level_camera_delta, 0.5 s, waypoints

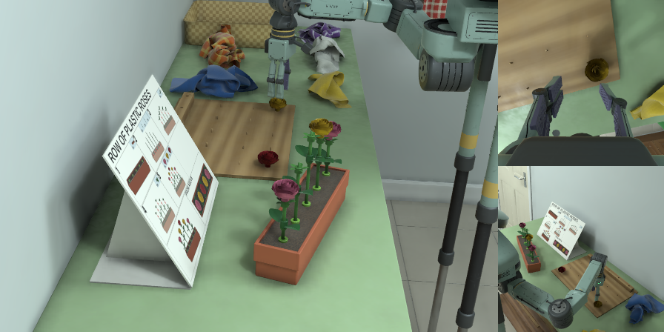R 110 712 1934, 1 100 -1, 40 0 92, 64. Base. Camera 806, 1 44 90, 100 -3 0

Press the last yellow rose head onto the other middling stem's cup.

R495513540501494501500 B500500500
